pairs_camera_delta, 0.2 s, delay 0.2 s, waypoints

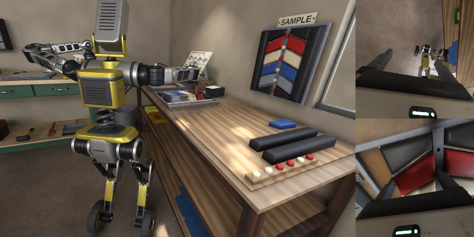R 124 -220 1365, 0 95 33, 39 30 -87, 99. L -590 -284 1153, -3 92 39, 99 9 -12, 110. Base. Camera 364, 3 -92 -39

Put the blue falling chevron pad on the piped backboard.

R: position x=+0 y=-4 z=-2 rotation rx=+0.2 ry=-0.2 rz=+0.1 grip=+11 | L: position x=+0 y=+0 z=+1 | base forward=+0 left=+0 turn_left=+0.0
